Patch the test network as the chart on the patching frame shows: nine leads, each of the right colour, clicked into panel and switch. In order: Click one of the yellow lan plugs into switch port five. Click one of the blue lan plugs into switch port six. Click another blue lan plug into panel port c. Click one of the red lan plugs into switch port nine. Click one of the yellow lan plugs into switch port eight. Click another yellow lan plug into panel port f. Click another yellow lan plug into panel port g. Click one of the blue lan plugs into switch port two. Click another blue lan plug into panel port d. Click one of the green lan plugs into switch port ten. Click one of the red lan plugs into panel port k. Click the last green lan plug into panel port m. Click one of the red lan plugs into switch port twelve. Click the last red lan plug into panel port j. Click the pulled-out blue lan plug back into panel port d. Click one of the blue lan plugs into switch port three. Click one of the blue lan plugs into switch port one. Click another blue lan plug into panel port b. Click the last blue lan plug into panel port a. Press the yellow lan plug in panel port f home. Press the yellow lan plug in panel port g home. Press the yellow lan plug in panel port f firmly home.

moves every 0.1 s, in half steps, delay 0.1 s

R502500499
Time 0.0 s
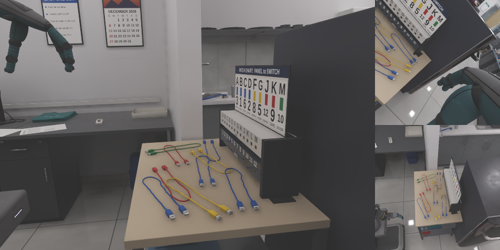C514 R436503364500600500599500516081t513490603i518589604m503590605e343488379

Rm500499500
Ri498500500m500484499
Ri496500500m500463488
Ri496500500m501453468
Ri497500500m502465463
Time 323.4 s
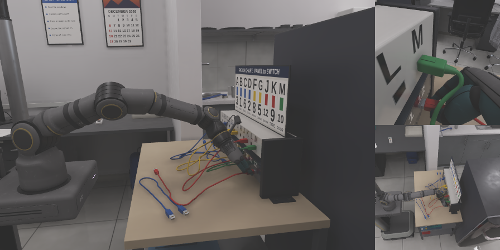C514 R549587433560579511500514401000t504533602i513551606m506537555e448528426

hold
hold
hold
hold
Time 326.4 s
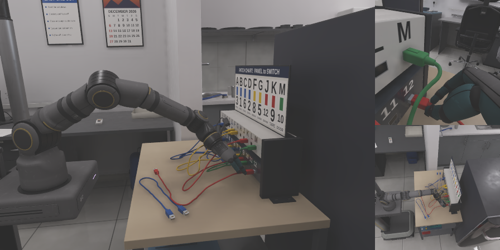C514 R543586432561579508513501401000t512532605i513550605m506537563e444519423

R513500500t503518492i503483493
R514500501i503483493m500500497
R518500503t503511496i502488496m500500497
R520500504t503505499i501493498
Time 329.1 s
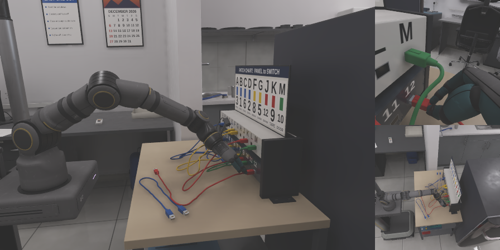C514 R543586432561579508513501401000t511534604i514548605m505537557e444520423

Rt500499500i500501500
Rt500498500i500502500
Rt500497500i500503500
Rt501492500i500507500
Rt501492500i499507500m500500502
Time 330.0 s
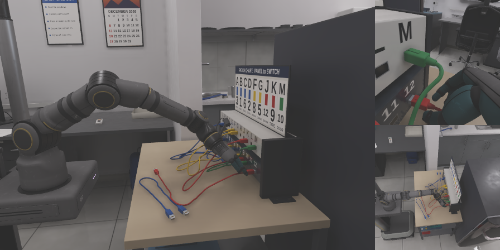C514 R543586432561579508513501401011t512523604i513557605m505536562e444519423

R502498499
R506500500
R508502501
R513504502
R513502502500502500500
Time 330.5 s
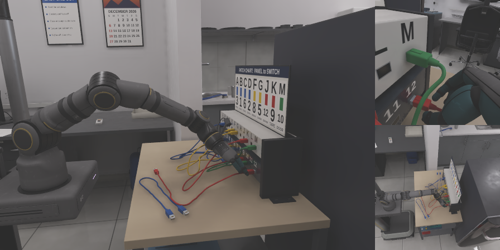C514 R544586432561579508513501401011t512523604i513557605m505536562e445521423

R513502502
R511502501
hold
hold
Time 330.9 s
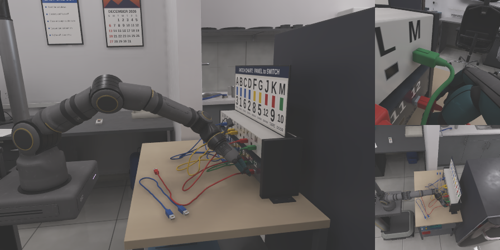C514 R546587432561579508512501401011t512523604i513557605m505536562e446522424

hold
R500498500
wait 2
Rt501504500i500496500
R502500499
R502500496i500496500
Rt500503500i500496500
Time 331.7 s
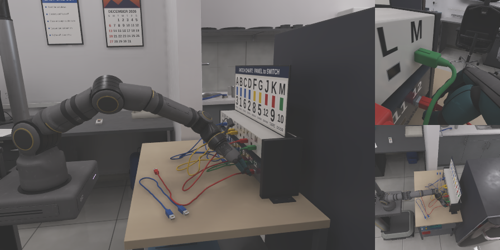C514 R546587432561579508512501401007t513525604i513554605m505536562e446523425

R502500499503508500500i500496500
R505500503508520501500t500498500i501495500
R507500508511528501500t501512496i502487495m500500499
R509500508513526502500t503527488i505474487m500500497
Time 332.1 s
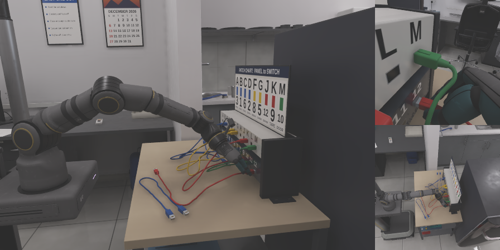C514 R547587432561579507509502400005t512526604i513551606m505537562e446524425

R509500508510520502500t506537479i508467478
R511500506510516502500m500500497
R511500506508512501500t507535480i508466477m500500497
R514500507508510501500t508535480i508465477
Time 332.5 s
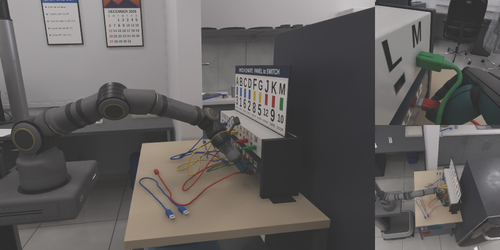C514 R548587433561579503494508401001t509530603i513549605m505537559e449529429

R517502507508510501500m500500497
R518502508508508501500
R518502508508508501500t510535480i508463476m500500498
R519502510508508501500m500500498
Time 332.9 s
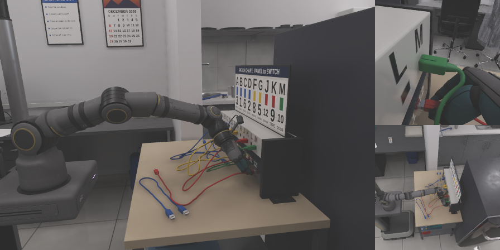C514 R549587433560580503488513401000t506532602i513550605m505537556e450533431

R518504511507506499500
R513504510504504499500i508461474m500501498
hold
hold
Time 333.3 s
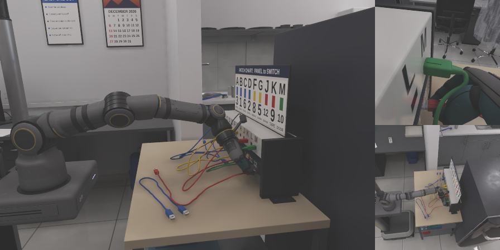C514 R550586433561579503484516403000t502536601i514552606m505538553e451535433

hold
R504504507t515530483i508461475
R497504505t513521491i506468483m500500502
R494504505t511503500i502487495m500499503
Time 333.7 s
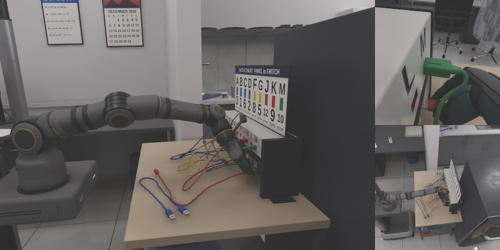C514 R550586433561579502483516403000t502536601i514552606m505538553e451535433

R494504505498494501500t508489503i499502499m500499508
R490502503494484500500t509488503i499504499m500499504
R483502499489474499500t508488502i498504499m500500502
R476498494483466499500t506491501i499503499m500500502
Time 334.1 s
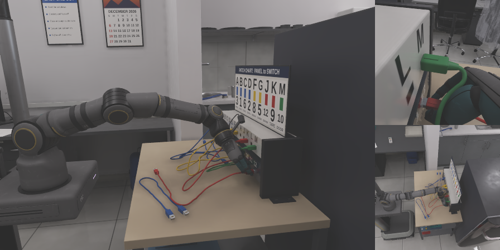C514 R549587434561579504488514402009t511525604i513556605m505537559e450532431

R472498492480466499500
R475498492482468497500t499501500i500500501
R478500495485472497500i500499501m500500502
R486500496490480501500
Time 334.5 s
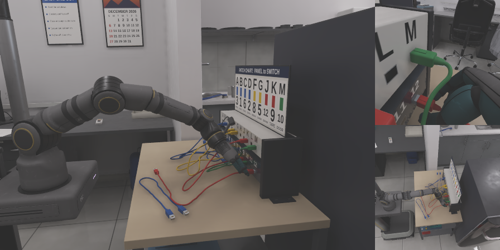C514 R545587433561579507506504400015t514520605i512558605m505536561e446523426

R492500497t499502500
hold
R499498498500498500500
hold
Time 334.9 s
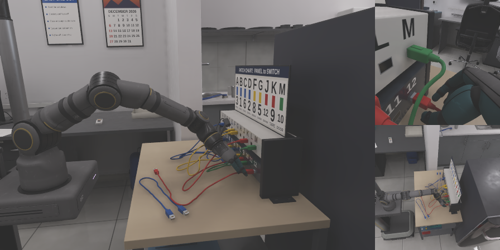C514 R543587433560579508513501401012t513522605i513557606m505536562e444520424

hold
hold
R500500500t499503500i500496500
R500498500t500505500i501494500
R497498500i501494500
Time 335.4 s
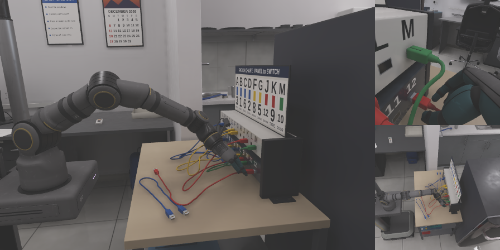C514 R543587433561579509513501401009t513524605i513555606m505536562e444520424

R497496500t500505500i501494500
R496496498t500505500i500497500
Rt500505500i500499500
Rt500505500i500500499
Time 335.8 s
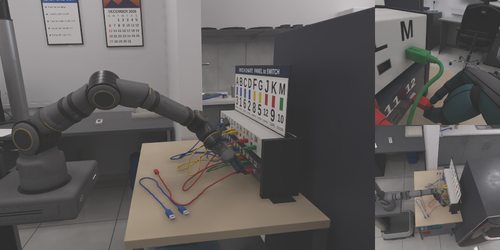C514 R543586433561579509513501401001t513530605i513550606m505537562e444519424

R499498496
R502498493t500507497i501490497m500500499
R505498493t501511495i502485495m500500497
R507498496
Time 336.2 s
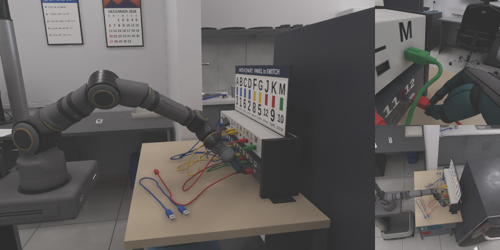C514 R543586432561579509513501401000t513533604i513548605m505537562e444519423

R510498499t501506498i501492498m500500497
R514500501t501505498i501494498m500500497
R515500503
R518502503
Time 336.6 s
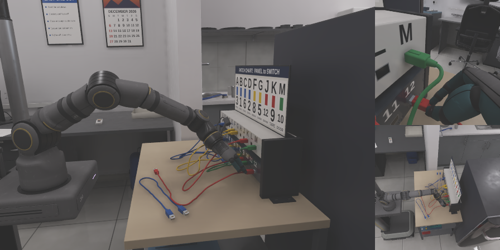C514 R543586432561579508512501401000t512532604i514547605m505537558e444520423

R520502504
R524502506m500500501
R522502505
R524500506
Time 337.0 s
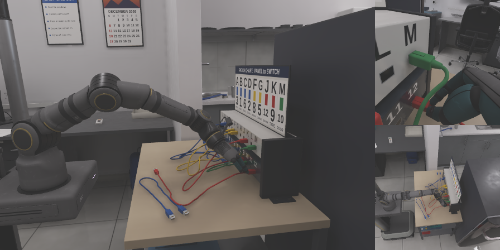C514 R545586432560579508512501401000t511532604i514547605m505537558e445521424

R526502506m500500501
R529502506
R504504502
hold
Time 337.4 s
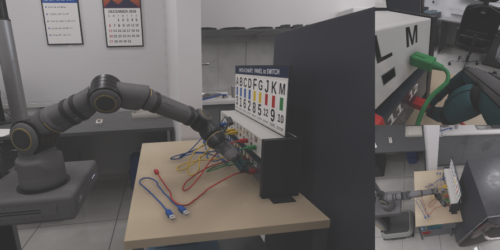C514 R545585432560580508512501401000t510532604i514546605m505537559e446522424

hold
R507502502500500500500
R507502502
hold
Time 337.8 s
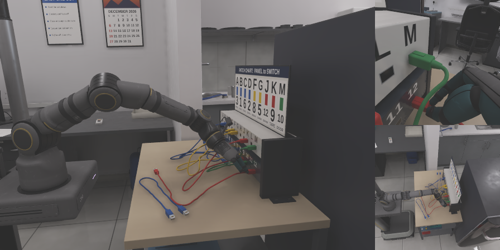C514 R545586432560579508512501401000t511532604i514546605m505537559e445521424

R505502503502498499500
R503502503
R500502503
R497502503
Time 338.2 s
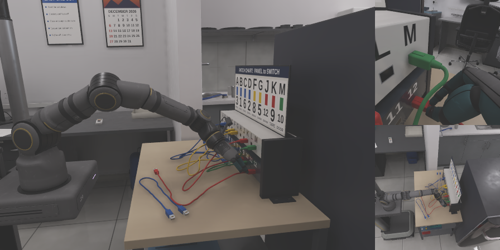C514 R545586432561579508512501401000t511532604i514546605m505537559e445521424

R496500501
hold
hold
hold
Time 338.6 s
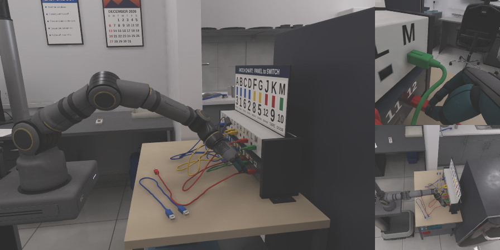C514 R544586432561579509513501401000t513533604i514546605m505537559e444520424

hold
Rm500500499
Rt500504499
Rt500501500i500499500m499500500
R503500500t500493501i500506501m500500502
Rt500489501i499511501m500499503
Rt500488501i499511501m500499503
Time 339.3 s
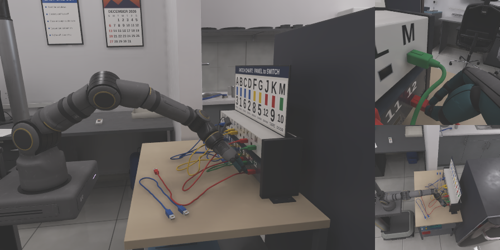C514 R544586432561579509513501401000t513530604i514548605m505537559e444520424

R502500499t500493500i499509500m500500502
Ri500503500
hold
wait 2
R497498500
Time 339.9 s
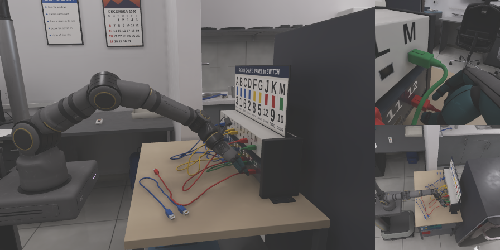C514 R544586432561579509513501401013t513521604i513558606m505536562e444520424

R482490494
R458478488499498498500
R420462484500490500500
R390448486502478499500
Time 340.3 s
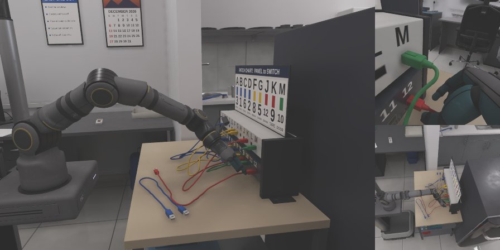C514 R541584431561579509513501401013t513521604i513558606m505536562e443518423

R378450499503456500500
R382458517503438500500
R394468533504424502500
R406474544504418502500
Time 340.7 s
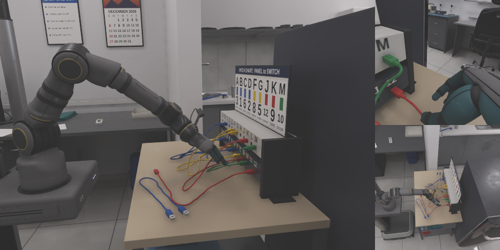C514 R523576432558578524536502407013t513521604i513558606m505536562e427501418

R414478547504414502500
R417480548503414503500
R419488546504416505500
R420496545504420507500
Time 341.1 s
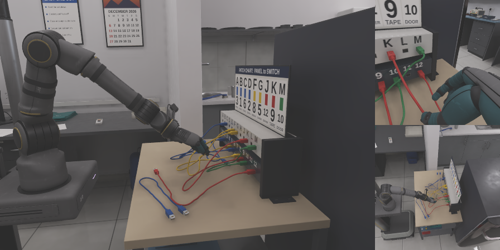C514 R510572441542577548573503432013t513521604i513558606m505536562e410491420

R419504544502420506500
R417510545501418502500
R413522546502416496500
R407536546503414495500
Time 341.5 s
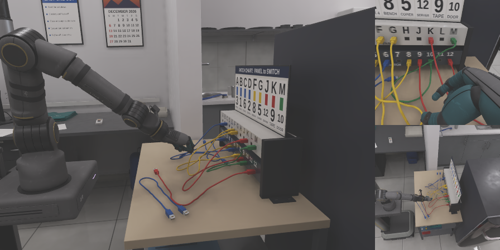C514 R496574449516577561595506469013t513521604i513558606m505536562e403492408

R406552547505414493500
R407560546505418493500
R420566542505428493500
R433572539503442495500
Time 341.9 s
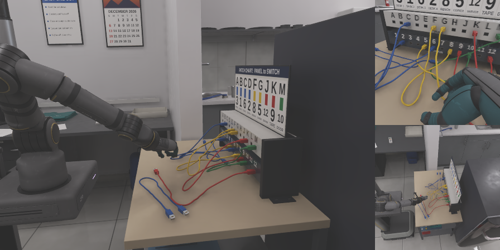C514 R481582456490576564599503513013t513521604i513558606m505536562e402503389

R454568529503460497500
R473560521502476499500
R488540510
hold
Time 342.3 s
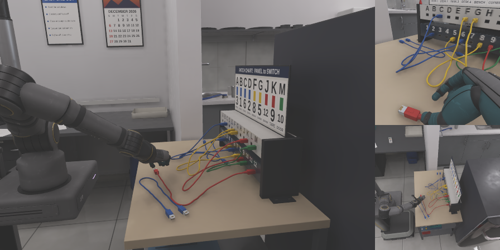C514 R473592460478576561594500534013t513521604i513558606m505536562e407514381

hold
R500502500
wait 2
R499502508
R494506518500498500500
